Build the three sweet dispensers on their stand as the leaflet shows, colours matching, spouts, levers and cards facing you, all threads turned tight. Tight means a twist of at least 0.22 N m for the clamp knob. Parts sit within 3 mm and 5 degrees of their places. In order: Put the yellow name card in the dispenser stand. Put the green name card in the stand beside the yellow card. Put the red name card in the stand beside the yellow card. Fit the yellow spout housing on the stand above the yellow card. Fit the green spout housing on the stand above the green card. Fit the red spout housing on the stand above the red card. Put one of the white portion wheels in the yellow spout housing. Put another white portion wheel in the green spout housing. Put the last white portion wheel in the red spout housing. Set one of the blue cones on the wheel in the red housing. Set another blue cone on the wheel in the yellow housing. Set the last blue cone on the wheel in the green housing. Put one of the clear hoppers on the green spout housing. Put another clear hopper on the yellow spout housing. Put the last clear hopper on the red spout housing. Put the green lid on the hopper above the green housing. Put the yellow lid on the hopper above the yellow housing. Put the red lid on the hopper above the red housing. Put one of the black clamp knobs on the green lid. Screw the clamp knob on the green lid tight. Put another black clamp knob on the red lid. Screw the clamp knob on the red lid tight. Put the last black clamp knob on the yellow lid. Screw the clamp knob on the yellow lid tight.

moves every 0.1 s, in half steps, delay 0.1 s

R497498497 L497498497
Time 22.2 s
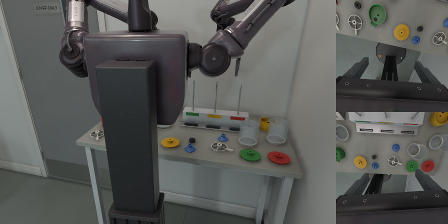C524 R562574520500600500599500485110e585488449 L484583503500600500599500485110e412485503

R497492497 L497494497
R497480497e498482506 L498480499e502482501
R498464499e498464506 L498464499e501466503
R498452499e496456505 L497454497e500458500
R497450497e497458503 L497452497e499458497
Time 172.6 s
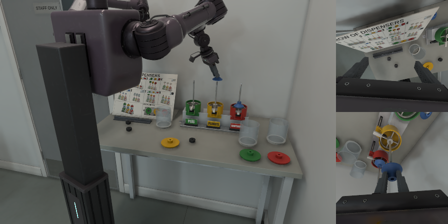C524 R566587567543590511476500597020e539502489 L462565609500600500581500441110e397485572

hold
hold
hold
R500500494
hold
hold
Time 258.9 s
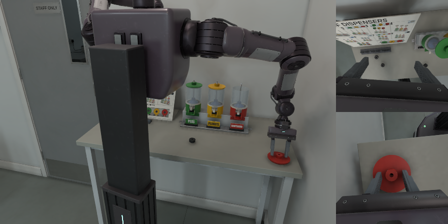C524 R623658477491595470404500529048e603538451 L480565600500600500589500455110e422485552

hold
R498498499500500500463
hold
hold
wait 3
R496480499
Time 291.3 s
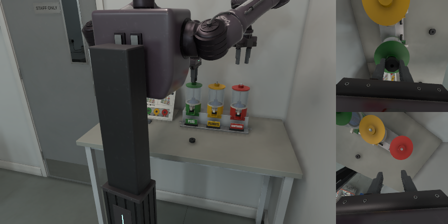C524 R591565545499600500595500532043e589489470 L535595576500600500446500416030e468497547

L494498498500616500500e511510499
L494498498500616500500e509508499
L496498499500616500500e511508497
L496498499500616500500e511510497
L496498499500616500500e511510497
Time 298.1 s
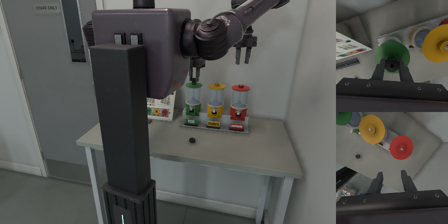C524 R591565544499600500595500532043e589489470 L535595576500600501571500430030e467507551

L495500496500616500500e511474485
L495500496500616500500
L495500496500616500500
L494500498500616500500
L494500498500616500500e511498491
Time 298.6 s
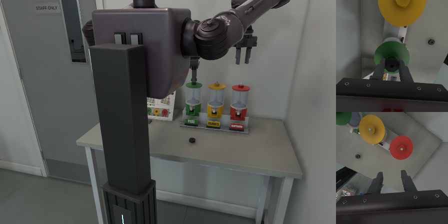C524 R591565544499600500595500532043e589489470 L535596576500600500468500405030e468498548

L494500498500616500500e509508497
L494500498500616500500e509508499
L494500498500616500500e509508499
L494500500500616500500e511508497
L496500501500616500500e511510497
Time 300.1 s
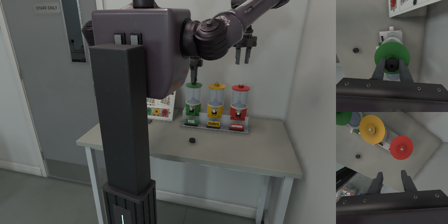C524 R591565545499600500595500532043e589489470 L535596576499600500551501586030e469498547

L499500497501618498500
L499500497501616498500
L497500497500608500500
L497500497500566500500
L497500497500522500500
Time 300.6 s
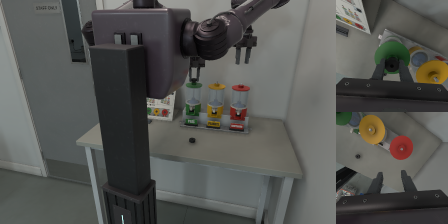C524 R591565545499600500595500532043e589489470 L535596576500600500600500494030e471492543

hold
hold
L497500497500500500511
hold
hold
hold
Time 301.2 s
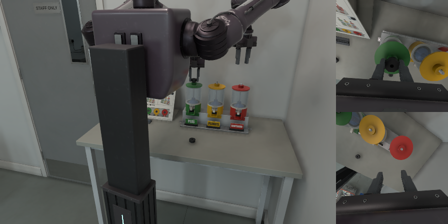C524 R591565545499600500595500532043e589489470 L535596576500600500599500483030e471492542

L496498499
hold
L496498501501492498500
L496498501501452498500
L496498499500412500500
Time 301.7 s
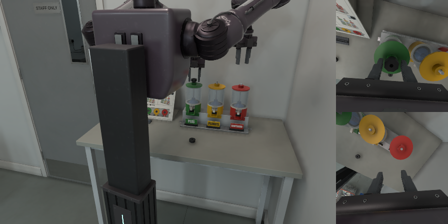C524 R591565544499600500595500532043e589489470 L535596576500600500599500486041e471492542

L496498499500394500500
L494500498500392500500
L494500498500392500500
L496498499500392500500
L496498499500392500500
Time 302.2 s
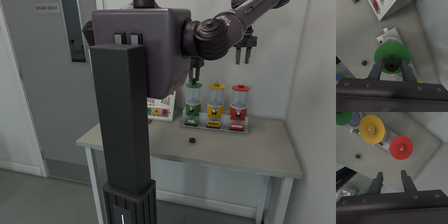C524 R591565545499600500595500532043e589489470 L535596576500600500568500573041e468498547

L494498498500392500500
L494500498500392500500
L496500499500392500500
L497498497500392500500e505524504
L495498496502392501500e507508498
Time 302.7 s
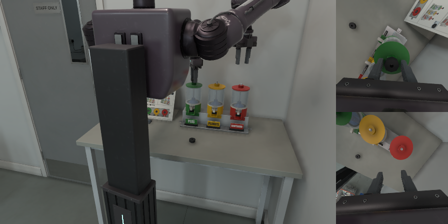C524 R591565545499600500595500532043e589489470 L535596576500600499471501596041e467506551

L495500496502392501500e508502496
L497498497500392500500e508504496
L496498499500392500500e508504496
L494500498500392500500e508502496
L495500496500392500500e508502496
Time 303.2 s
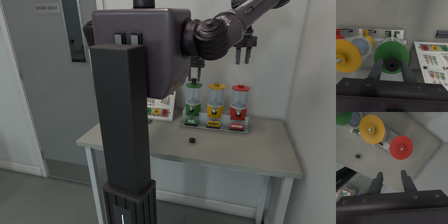C524 R591565544499600500595500532043e589489470 L535596576500600500403500523041e467507551

L497498497500392500500e508504496
L496496499500392500500e507508498
L496498499500390500500e507508498
L496500499500390500500e507508498
L497500497500392500500e508504496
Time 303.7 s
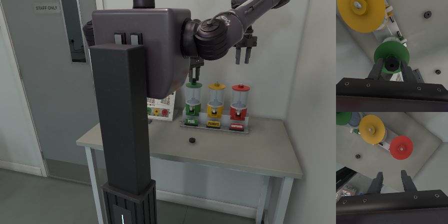C524 R591565545499600500595500532043e589489470 L535596576500600500432500427041e466507552

L497498497500392500500e508504496
L495498496500392500500e508502496
L494500498500390500500e509506497
L496498499500390500500e512506496
L496498499500392500500e510502495
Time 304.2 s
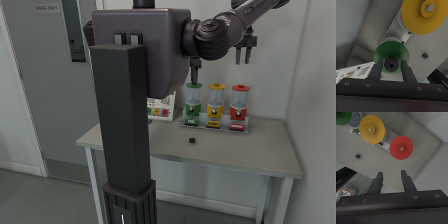C524 R591565545499600500595500532043e589489470 L535596576500600500529500404041e466507552

L496498499500392500500
L496500499500392500500e506524502
L494500498500398500460
L496498499500438500460
L494500498500480500460
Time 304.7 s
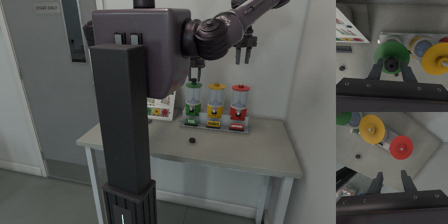C524 R591565545499600500595501532043e589489470 L535596576500600500597500475041e466510552

L495498496501498498464
L497498497
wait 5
L497498495
hold
hold
L497498495501546498500
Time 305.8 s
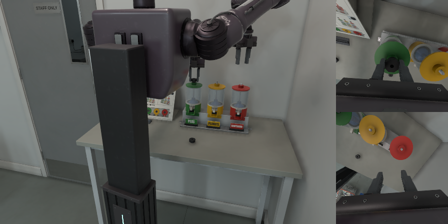C524 R591565545499600500595500532043e589489470 L535596576499600500599501484030e466510553

L497498495501594498500e510480491
L497498495501610498500
L497498495501610498500
L496498494498610499500
L496498494498610499500e511476485
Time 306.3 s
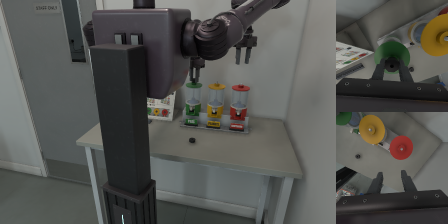C524 R591565545499600500595501532043e589489470 L535596576500600501560501420030e467505551

L496498494498610499500
L496498494498610499500
L496498494498610499500e510492491
L495498496498610499500e508500494
L495498496498610499500e507506498
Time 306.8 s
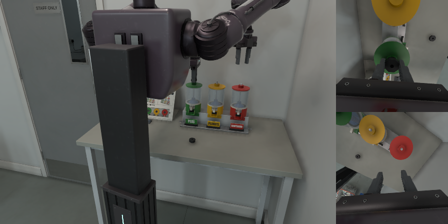C524 R591565545499600500595500532043e589489470 L535596576500600501460501409030e468499548

L495498496500610500500e509508499
L495498496499608502500e509510499
L495498496499608502500e509508497
L494498498499610502500e510506495
L494498498499610502500e513506494
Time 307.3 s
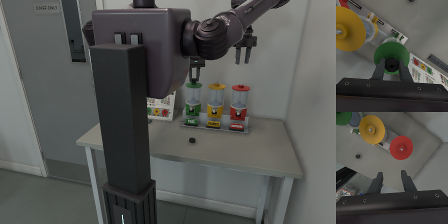C524 R591565545499600500595500532043e589489470 L535596576501600500401501490030e467499548

L496498499499610502500e513506494
L496498499499610502500e513506494
L496498499500608500500e512506496
L496498499500608500500e512506496
L497498497502610501500e512506496
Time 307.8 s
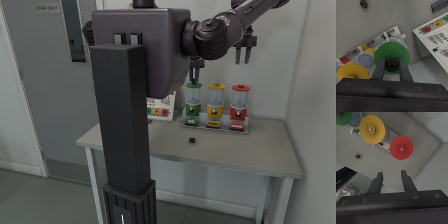C524 R591565545499600500595500532043e589489470 L535596576500600499442501581030e468499548

L499498497502610501500e511510497
L499498497502610501500e511510497
L499498497502610501500e510504495
L499498497502610501500e508506496
L499498496500608500500
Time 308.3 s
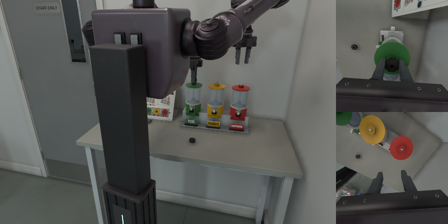C524 R591565545499600500595500532043e589489470 L535596576500600500542501591030e468499548

L499498496501610498500e510490489
L499498496501610498500
L499498496501610498500
L497498495501602498500
L497498495501562498500
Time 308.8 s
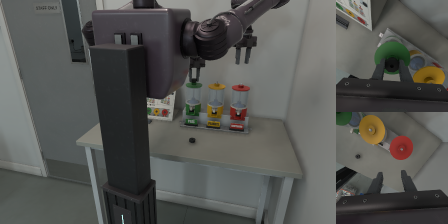C524 R591565545499600500595500532043e589489470 L535596576499600500600501508030e470494545

L497498495501522498500
hold
hold
L497498495501498498511
hold
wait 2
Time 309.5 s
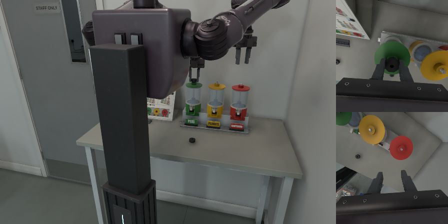C524 R591565545499600500595500532043e589489470 L535596576499600500598501480030e471492543

hold
hold
L496498501500492500500
L496498501500456500500
L496500499500418500500
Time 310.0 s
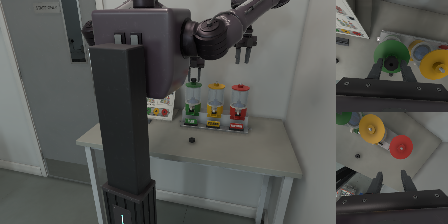C524 R591565544499600500595500532043e589489470 L535596576500600501598500483041e470492543

L496500499500402500500
L496498499500398500500
L495498496500398500500
L494498498500398500500
L494500498500400500500
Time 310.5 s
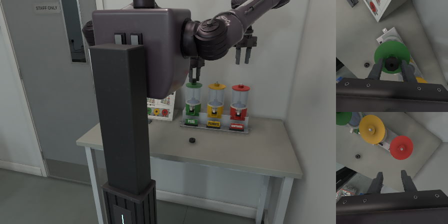C524 R591565545499600500595500532043e589489470 L535596576499600500575501566041e469499547

L496500499500406500460
L496500499500442500460
L496498499502480501460
hold
L497498497501502498462
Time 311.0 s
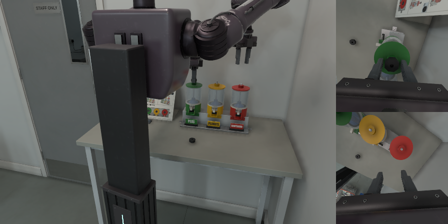C524 R591565545499600500595500532043e589489470 L535596576499600500519500598038e468504550

hold
hold
hold
L497498497500548500500
L497498497500596500500
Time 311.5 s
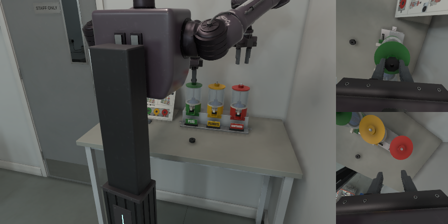C524 R591565545499600500595500532043e589489470 L535596576499600500525500597030e468503550

L497498497500612500500
L497498497500606500500
L497498497500566500500
hold
hold
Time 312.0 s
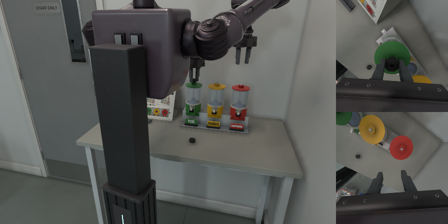C524 R591565545499600500595500532043e589489470 L535596576499600501587500550031e469497547

hold
L497498497500502500500
L495498496500500500514
hold
hold
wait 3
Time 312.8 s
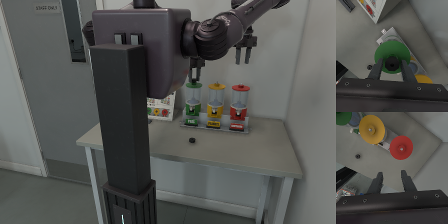C524 R591565545499600500595500532043e589489470 L535596575499600500587500550045e469497547

R494502498500500500508 L494494498
R484518492500498500500e497498503 L492474499
R469536485500492500500e501498496 L485454499500492500500
R453554478501476498500e508508496 L468454500500464500500
R439568473501462498500e511520499 L454466499500436500500
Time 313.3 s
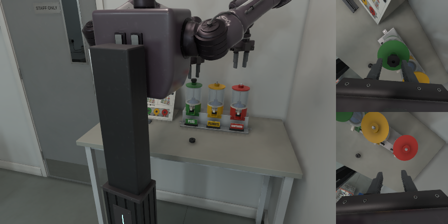C524 R587571543499600500593500537050e589488468 L533589576499600501583500555044e467494546

R434576471500456500500 L454478499500422500500
R435576474500454500500 L462486500500418500500
R437576475500454500500 L466490501500418500500
R439576473500454500500 L468490500500420500500
R437576473502454501500 L469488498500418500500
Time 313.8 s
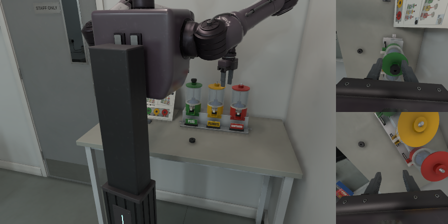C524 R570593536500600500569500573051e592495469 L523584576499600500523500597044e455494552

R437576473502454501500 L467488497500418500500e478498508
R436576472500454500500 L466490499500418500500e480492504
R437574475500458500500 L466490499500418500500e480490502
R437576475500470500500 L466490501500418500500e478494503
R437576473500482500500 L467488504500418500500e479490499
